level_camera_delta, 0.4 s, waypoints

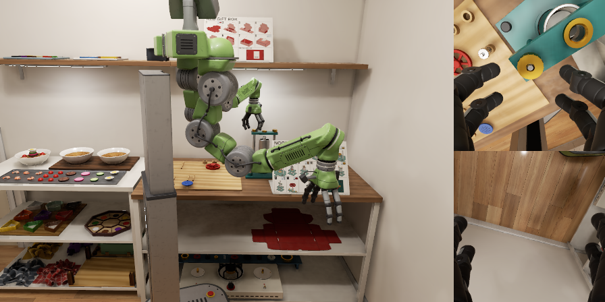R 325 508 959, 0 100 0, -32 0 95, 126, tips 18 -74 147, 18 74 147, -18 74 147, -18 -74 147. L 163 439 1854, 1 100 2, 81 0 -58, 62, tips 18 39 146, 18 -39 146, -18 -38 146, -18 39 146. Base. Camera 1522, 0 30 95, 100 -1 0

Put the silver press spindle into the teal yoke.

R500500500 L452484513499484500501t500500500i500499500m500500500 B500500500
